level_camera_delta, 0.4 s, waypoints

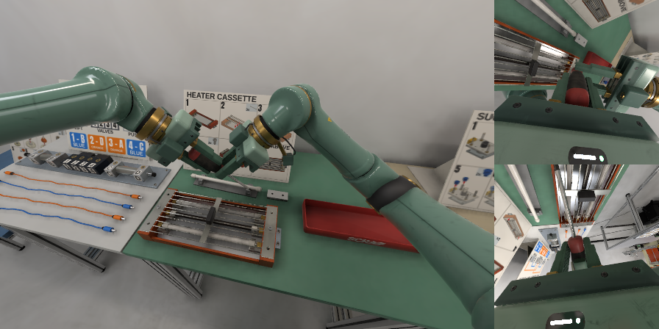R -61 277 285, -71 70 -6, 9 0 -100, 27. L -83 259 282, 66 75 6, 75 -66 6, 29. Base. Head -8 43. Camera 473, 0 68 73, 100 0 0

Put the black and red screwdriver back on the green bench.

R500500500501500499473 L500500500500500500527 B500500500 E501500
